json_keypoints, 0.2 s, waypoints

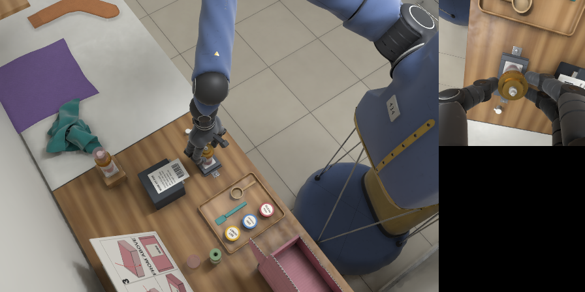R 673 -149 110, 0 0 -100, 85 53 0, 40, tips 0 -32 176, 15 30 177, -15 31 178. Base. Camera 753 412 1301, -9 -43 -90, -97 22 -1
{"arm": {"points": [672.9, -148.6, 230.0, 647.9, -164.7, 109.9, 699.1, -132.7, 110.1], "thumb": [0.0, -32.1, 176.0], "index": [15.2, 30.1, 177.4], "middle": [-15.2, 31.5, 177.6]}, "base": [0.0, 0.0, 0.000]}

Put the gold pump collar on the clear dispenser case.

{"arm": {"points": [672.5, -148.4, 228.3, 649.1, -167.5, 108.2, 696.7, -129.2, 108.4], "thumb": [0.0, -32.6, 176.5], "index": [15.2, 31.6, 177.4], "middle": [-15.2, 33.1, 177.6]}, "base": [-0.1, 0.0, 0.000]}
